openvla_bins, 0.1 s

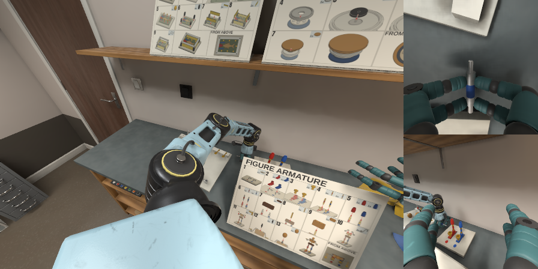R 513 96 388, -10 -55 83, 100 -6 8, 112, tips 19 -66 131, 19 66 131, -19 66 131, -19 -66 131. L 262 154 838, 0 78 62, 31 -59 75, 8, tips 19 12 108, 19 -12 108, -19 -12 108, -19 12 108. Base. Head 72 38. Camera 655, 0 -78 -62

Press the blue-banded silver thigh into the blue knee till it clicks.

128 128 128 128 128 128 255 128 128 128 128 128 128 128 128 128 128 128 128 128 127 128 128 128 128 0 128 128 128 128 128 128 128 128 128 128 128 128 128 128 128 128 128
